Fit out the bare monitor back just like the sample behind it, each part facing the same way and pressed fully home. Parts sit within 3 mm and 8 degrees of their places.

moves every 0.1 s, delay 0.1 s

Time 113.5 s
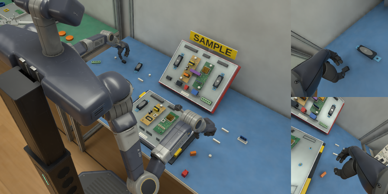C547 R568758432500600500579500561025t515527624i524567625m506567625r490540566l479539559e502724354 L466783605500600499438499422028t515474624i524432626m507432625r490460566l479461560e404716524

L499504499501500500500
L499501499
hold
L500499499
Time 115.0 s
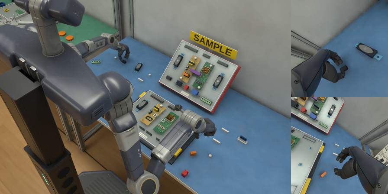C547 R568758432500600500579500561025t515527624i524567625m506567625r490540566l479539559e502724354 L466787605500600500438500422028t515474624i524432626m507432625r490460566l479461560e406716524

L499510499
L499507500
hold
hold
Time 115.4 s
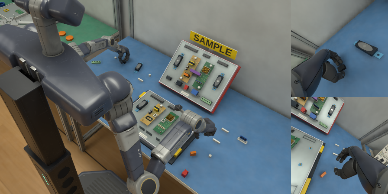C547 R568758432500600500579500561025t515527624i524567625m506567625r490540566l479539559e502724354 L466791605500600500438500422028t515474624i524432626m507432625r490460566l479461560e409715524

hold
Lt500495500i500506500m500505500
hold
Li500506500m500505500
Lt500496500i500506500m500506500
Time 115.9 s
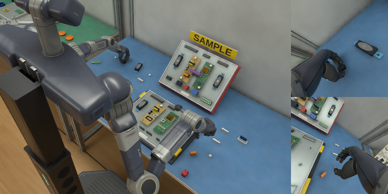C547 R568758432500600500579500561025t515527624i524567625m506567625r490540566l479539559e502724354 L466791606500600500438500422020t515471624i524436626m507435626r490460566l479461560e409715524

Lt500497500i500506500m500505500
Lt500496500i500506500m500506500
Lt500498499i499503499m500502499
Lt501491497i499504498m499504498r500499498l500500498
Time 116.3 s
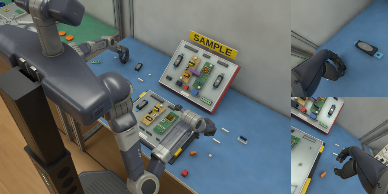C547 R568758432500600500579500561025t515527624i524567625m506567625r490540566l479539559e502724354 L467791606500600500438500422013t515469625i524441626m507440626r490460566l479461560e409715524

Lt501484495i498507497m499506497r500500497
Lt502482494i498508497m499507496l501500497
Li498509497r500500497
Lm500508497r500500497l501500498
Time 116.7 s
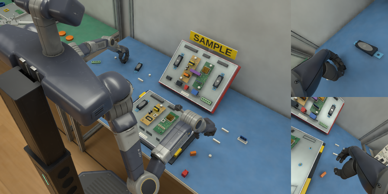C547 R568758432500600500579500561025t515527624i524567625m506567625r490540566l479539559e502724354 L466791605500600500438500422011t515468624i524442626m506441625r490460564l479461558e409715524

Lm500508497r500500497l500500498
Lr500500497l500500498
hold
L499496499t501484495r500500497l500500498
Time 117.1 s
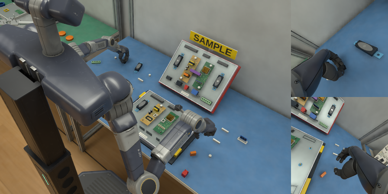C547 R568758432500600500579500561025t515527624i524567625m506567625r490540566l479539559e502724354 L466791605500600500438500422011t515467624i524441626m506441625r491460561l479460555e409715524

L499490499
L499478498r500499498l500499498
L500465496500502500500
L500459491500506500500
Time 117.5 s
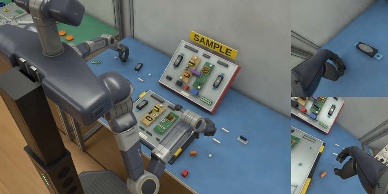C547 R568758432500600500579500561025t515527624i524567625m506567625r490540566l479539559e502724354 L467786605500600500438500422011t515467624i524442626m506441625r491460558l479460553e406716523

L500460483499512500500r499499499l500499499e479502500
L501470477499516500500e482503499
L502483474500518500500e487505496
L502494473500519500500r500499499l500499499
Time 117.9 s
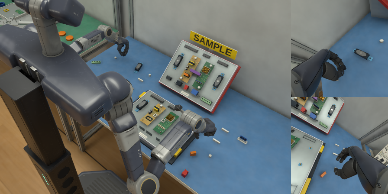C547 R568758432500600500579500561025t515527624i524567625m506567625r490540566l479539559e502724354 L467770599500600500426500432011t515467624i524442626m506441625r490459557l478459552e397718523

L502498473499519500500
L502499474499519500500
L501500474499518500500
L501500473499518500500
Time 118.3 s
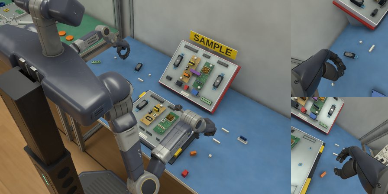C547 R568758432500600500579500561025t515527624i524567625m506567625r490540566l479539559e502724354 L469769587500600500410500456011t515467624i524442626m506441625r490458556l478458551e393721520

L502499473500518499500
L502499474500518499500
L501499474499519500500
L501499474499519500500
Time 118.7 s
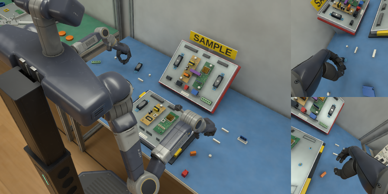C547 R568758432500600500579500561025t515527624i524567625m506567625r490540566l479539559e502724354 L470769576501600500402501483011t515467624i524442626m506441625r490458556l478458551e392723517

L502500474500518500500
L502500474500518500500e499499501
L502499473500518500500
L501499474500518500500
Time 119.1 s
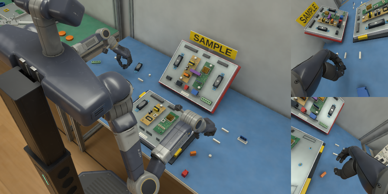C547 R568758432500600500579500561025t515527624i524567625m506567625r490540566l479539559e502724354 L471769564500600500401500511011t515467624i524442626m506441625r490458556l478458551e391724517

L501500474499519500500
L501499474499519500500
L502499474500518500500
L502499474500518500500
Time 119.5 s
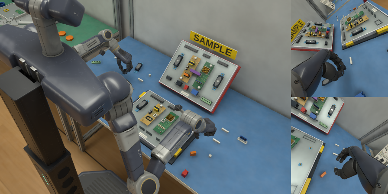C547 R568758432500600500579500561025t515527624i524567625m506567625r490540566l479539559e502724354 L472769553501600500408501539011t515467624i524442626m506441625r490458556l478458551e392724517

L501499474499518500500
L501499474500518500500
L502500474500518500500
L502500474500518500500
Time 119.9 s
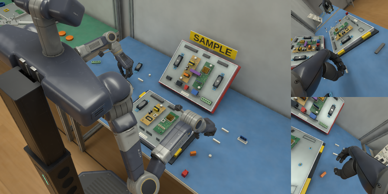C547 R568758432500600500579500561025t515527624i524567625m506567625r490540566l479539559e502724354 L474769542500600500422500563011t515467624i524442626m506441625r490458556l478458551e394724516

L501499474500518500500e507496504
L501499474499518500500e507496505
L501499474499518500500
L502499474500519500500
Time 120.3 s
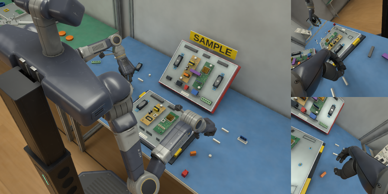C547 R568758432500600500579500561025t515527624i524567625m506567625r490540566l479539559e502724354 L475769530501600500443500582011t515467624i524442626m506441625r490458556l478458551e396723518

L502499474500519500500
L501500473500518500500
L501500474500518500500
L501499474500518500500
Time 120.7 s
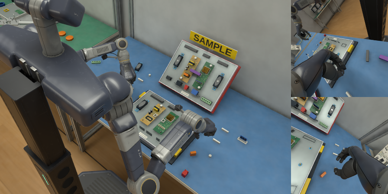C547 R568758432500600500579500561025t515527624i524567625m506567625r490540566l479539559e502724354 L476769519500600500469500595011t515467624i524442626m506441625r490458556l478458551e401723518

L501499474500518500500
L501499474499518500500
L501499474499518500500
L502499474500518500500e516494501
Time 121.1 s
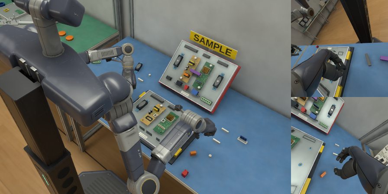C547 R568758432500600500579500561025t515527624i524567625m506567625r490540566l479539559e502724354 L477768507500600500497500600011t515467624i524442626m506441625r490458556l478458551e407722518

L502500474500518500500e517494501
L501500475500518500500e518495499
L501499474500518500500
L501500474500518500500
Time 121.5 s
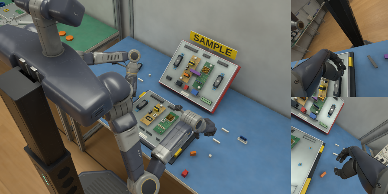C547 R568758432500600500579500561025t515527624i524567625m506567625r490540566l479539559e502724354 L479769496500600500525500597011t515467624i524442626m506441625r490458556l478458551e414720518

L501502474500518499500
L501506475499518499500
L501511476499517500500
L500517481500513500500
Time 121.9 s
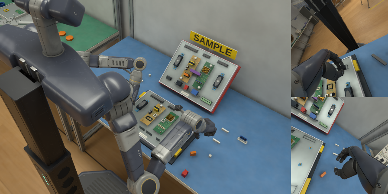C547 R568758432500600500579500561025t515527624i524567625m506567625r490540566l479539559e502724354 L480770484501600499551500586011t515467624i524442626m506441625r490458556l478458551e422719515

L499522489500508500500
L499521495500504500500
L499515499
L499508500
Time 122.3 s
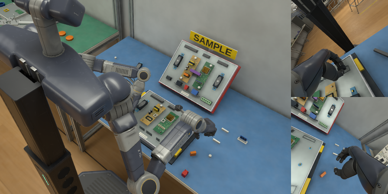C547 R568758431500600500579500561025t515527624i524567625m506567625r490540566l479539559e502724354 L481779478500600499563501578011t515467624i524442626m506441625r490458556l478458551e427720512

hold
hold
hold
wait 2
L497500501
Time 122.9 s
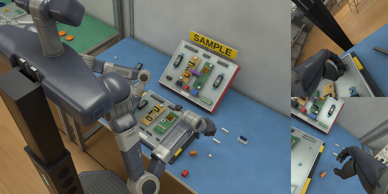C547 R568758432500600500579500561025t515527624i524567625m506567625r490540566l479539559e502724354 L481781479500600499563500578011t515467624i524442626m506441625r490458556l478458551e427721511

hold
hold
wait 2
L499501500
L499502500
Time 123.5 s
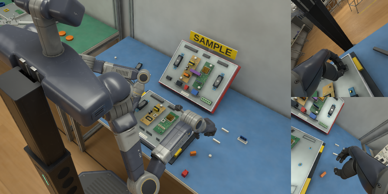C547 R568758432500600500579500561025t515527624i524567625m506567625r490540566l479539559e502724354 L480781479500600499563500578011t515467624i524442626m506441625r490458556l478458551e427721511

L498502500
L498502500500499500500
L498503500
L499505500500500500500
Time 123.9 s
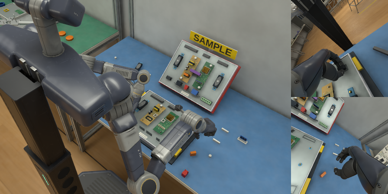C547 R568758432500600500579500561025t515527624i524567625m506567625r490540566l479539559e502724354 L480782479500600499562501578011t515467624i524442626m506441625r490458556l478458551e427721511

L499505500
L499503500
hold
L499502500
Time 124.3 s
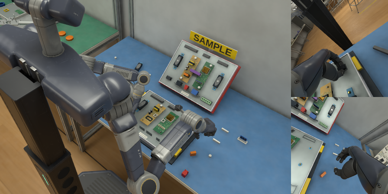C547 R568758431500600500579500561025t515527624i524567625m506567625r490540566l479539559e502724354 L480784479500600499562501578011t515468624i523442626m506441625r490458556l478458551e427721510

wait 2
L499501500
L499500500t501488497i499506498m500506498r500499500
Lt500496499i500502499m500502499
Lt500501500i500499500m500499500r500501500
Lt500502500i500498500m500498500r500501500
Lt500503500i500497500m500497500
Lt500504500i500496500m500495500
hold
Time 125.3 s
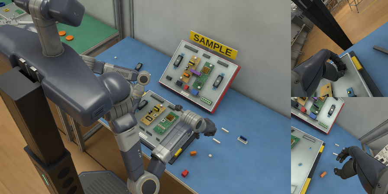C547 R568758432500600500579500561025t515527624i524567625m506567625r490540566l479539559e502724354 L480784479500600499562501578015t515470624i524440626m506440625r490458556l478458551e427721510

Lt500501500i500496500m500496500r500501502l500501501
Lr500501504l501503503
Ll500502504
Lr500501506l501502506
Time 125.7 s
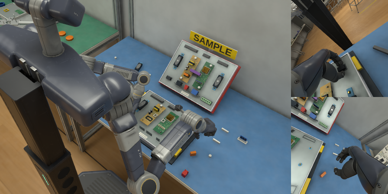C547 R568758432500600500579500561025t515527624i524567625m506567625r490540566l479539559e502724354 L480784479500600499562501578023t515473624i524435626m506435625r490459558l478459552e427721510

hold
L499499500r500500504l501500504
Lr500500502l500500502
Lr500500502
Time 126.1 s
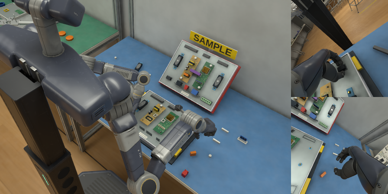C547 R568758432500600500579500561025t515527624i524567625m506567625r490540566l479539559e502724354 L480784479500600499562501578023t515473624i524434626m507434625r490460564l479461559e427721510

L498498500l500500501
L498493500e501496504
L499486501t500504500i500495500m500496500
L499476507500498500500t500508500i500491500m500491500
L498470515500496500500m500492500
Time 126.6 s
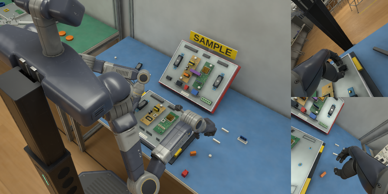C547 R568758432500600500579500561025t515527624i524567625m506567625r490540566l479539559e502724354 L480781479500600500562500578024t515473624i524434626m507433625r490460566l479461560e427720512

L499475531500493500500
L498485545500489500500
L496492552500486500500
L493497553500485500500
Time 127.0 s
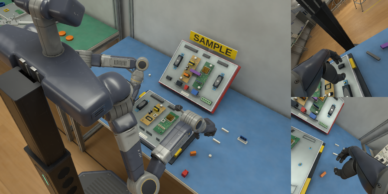C547 R568758431500600501579500561025t515527624i524567625m506567625r490540566l479539559e502724354 L480770492500600500553500585039t514480624i524426626m507426625r490460566l479461560e423717517

L491499552500485500500e485491514
L488499551500485500500e485491514
L485499550500484500500e484493512
L481500549501483500500e482495510
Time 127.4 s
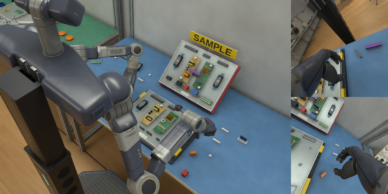C547 R568758432500600500579500561025t515527624i524567625m506567625r490540566l479539559e502724354 L476770515500600499532501595040t514480624i524426626m507426625r490460566l479461560e415714523

L477500546501482500500e480496508
L473499542500482500500e478497506
L469499538500482500500e475499505
L466500534501482500500e473500503
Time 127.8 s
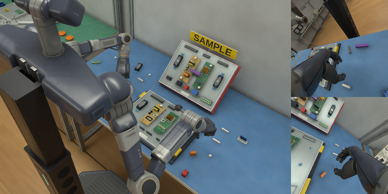C547 R568757432500600500579500561025t515527624i524567625m506567625r490540566l479539559e502724354 L466769536500600499505501600040t514480624i524426626m507426625r490460566l479461560e406712527

L463500529501482500500e470502500
L460500525500482500500
L456500521500482500500
L453500517501482501500
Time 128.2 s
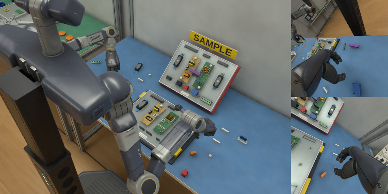C547 R568758432500600500579500561025t515527624i524567625m506567625r490540566l479539559e502724354 L450770549501600499477501597040t514480624i524426626m507426625r490460566l479461560e392714526

L450500512501482501500
L448499508500483500500
L447500504500484500500e464507479
L447500500500484500500e466507477
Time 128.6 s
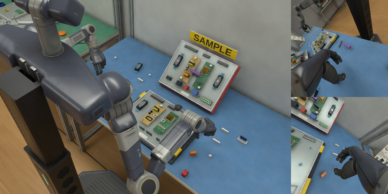C547 R568757432500600500579500561025t515527624i524567625m506567625r490540566l479539559e502724354 L428770555501600500451501587040t514480624i524426626m507426625r490460566l479461560e376718518

L447503497500485500500e470508474
L448507495500486501500
L453512493500488501500
L459517492500490500500
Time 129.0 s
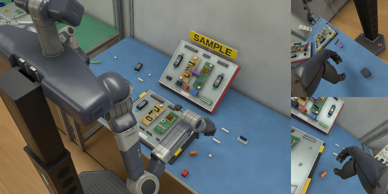C547 R568757432500600500579500561025t515527624i524567625m506567625r490540566l479539559e502724354 L404771554500600500432500573040t514480624i524426626m507426625r490460566l479461560e362722506

L469520494500493500500
L480520496500495501500
L490516497
L497511498
